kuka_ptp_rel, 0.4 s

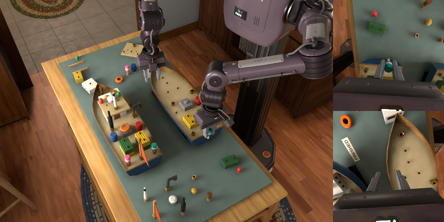R joints 107 43 -120 105 -69 8 90, 471 -210 142, 0 1 -100, -86 51 0, 40. L joints 100 31 -113 90 -72 9 43, 522 159 138, 0 0 -100, 97 -26 0, 19. Torso joints 822. Base. Camera 1167 612 1135, -46 -48 -75, -72 70 -1

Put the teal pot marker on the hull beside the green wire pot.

R: PTP_REL {A1 2.01, A2 13.07, A3 -4.65, A4 -0.42, A5 -0.29, A6 -2.04, A7 -7.55}
L: PTP_REL {A1 4.17, A2 1.96, A3 -1.10, A4 12.79, A5 0.65, A6 -0.56, A7 9.98}
L: GRIP(11.1)
